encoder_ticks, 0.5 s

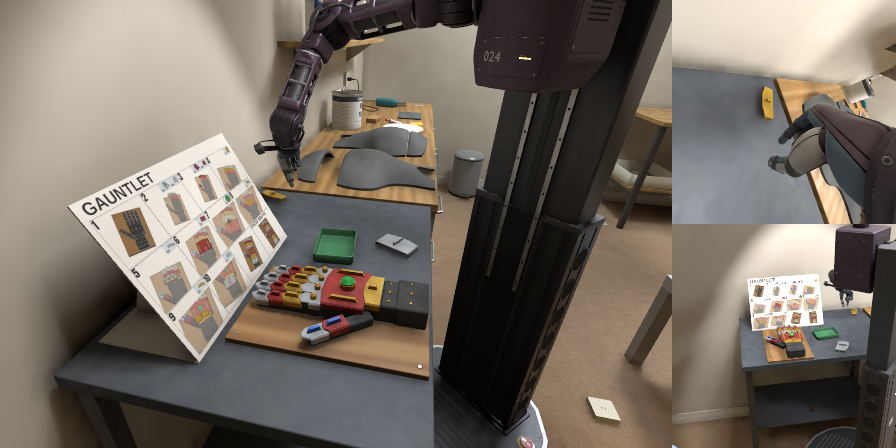R joints 75 68 -128 88 -117 69 -40, 313 -475 104, -16 11 -98, -26 -96 -7, 11, tips 13 23 105, 13 56 106, 5 37 62, -9 33 55, -18 34 49. Torso joints 838. Base. Camera 725 403 478, -48 -74 -47, -84 54 2
2901,2821,592,3053,715,2833,1590,11,13,23,105,13,56,106,5,37,62,-9,33,55,-18,34,49,838,0,0,2048

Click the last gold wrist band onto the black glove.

2774,2834,616,2839,496,2569,1346,11,13,23,105,13,56,106,5,37,62,-9,33,55,-18,34,49,836,0,0,2048
